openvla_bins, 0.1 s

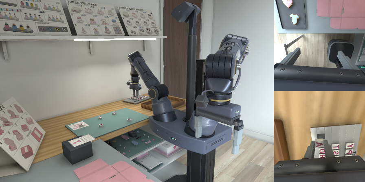R -9 54 1794, 4 97 23, -76 -11 64, 25. L 235 149 568, 4 97 24, -58 -17 80, 110. Base. Camera 1339, -4 -97 -23

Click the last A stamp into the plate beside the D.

129 129 132 128 128 128 0 128 128 128 128 128 128 255 128 128 128
